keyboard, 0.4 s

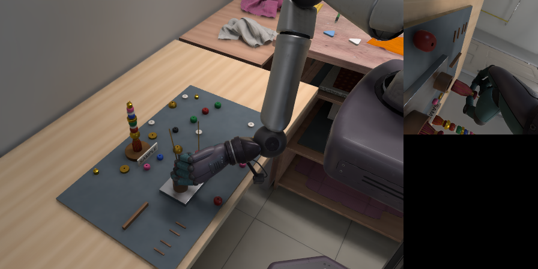R -69 654 584, -82 33 48, -50 0 -86, 4, tips 18 33 106, 18 59 108, 6 45 64, -10 43 57, -22 41 51. Base. Camera 1512, 0 68 73, 100 1 0

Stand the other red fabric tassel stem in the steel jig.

> d2 f1 w1 i3 e8 j4 x4
